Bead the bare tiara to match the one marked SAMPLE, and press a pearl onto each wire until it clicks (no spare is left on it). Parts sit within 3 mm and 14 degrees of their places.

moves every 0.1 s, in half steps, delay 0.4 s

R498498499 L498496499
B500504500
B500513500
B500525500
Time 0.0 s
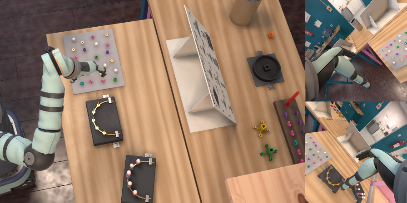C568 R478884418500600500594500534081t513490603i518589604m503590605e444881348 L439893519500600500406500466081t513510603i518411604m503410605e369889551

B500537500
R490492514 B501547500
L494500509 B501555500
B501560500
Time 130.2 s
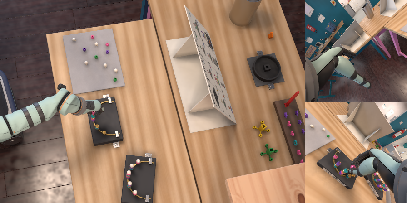C568 R482941408500600500598500522007t514531605i520551605m505549605e393893370 L418893579500600500406500466081t513510603i518411604m503410605e348889611

hold
R497498503
hold
hold
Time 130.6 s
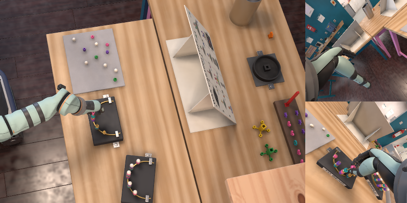C568 R482941408500600500598500522007t512530605i520550605m505549605e393893370 L418893579500600500406500466081t513510603i518411604m503410605e348889611

hold
R496498501
R496500501
R496504499
R496506499
R496510501
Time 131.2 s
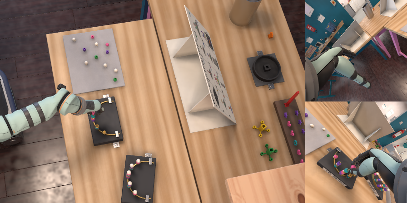C568 R482941409500600500598500522007t512530605i520550605m505549605e393893370 L418893579500600500406500466081t513510603i518411604m503410605e348889611

R498512501
R498512499t500510497
R498510499t500507498i499496498m500496498
R498506501t500502499i500499499m500499499
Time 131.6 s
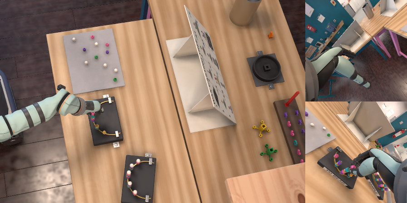C568 R482943408500600500598500522007t512530605i520550605m505549605e393893370 L418893579500600500406500466081t513510603i518411604m503410605e348889611

Rt500499500i500501500m500501500
Rt500499500i500502500m500502500
Rt500499500i500502500m500502500
Rt500498500i500503500m500503500
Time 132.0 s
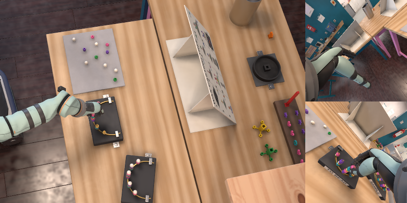C568 R482946408500600500598500522007t512530605i520550605m505549605e393894370 L418893579500600500406500466081t513510603i518411604m503410605e348889611

Rt500494500i500505501m500505500
hold
Ri500502500
R496494499m500501500
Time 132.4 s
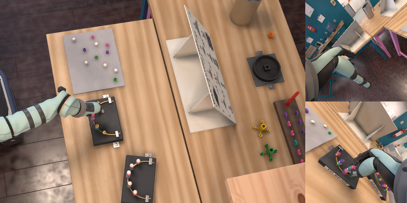C568 R482947409500600500598500522012t512528605i520552605m505552605e393894370 L418893579500600500406500466081t513510603i518411604m503410605e348889611

R496482499
R497470503
R498460514
R502460530500498500500
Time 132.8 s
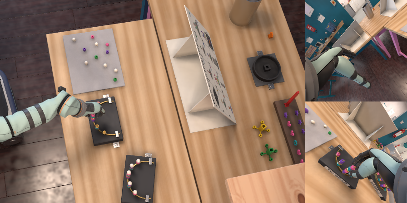C568 R482947409500600500598500522021t512523605i520556605m505556606e393894370 L418893579500600500406500466081t513510603i518411604m503410605e348889611

R507474558500494500500
R509492583500494500500
R511506596501494498500
R512514601501492498500
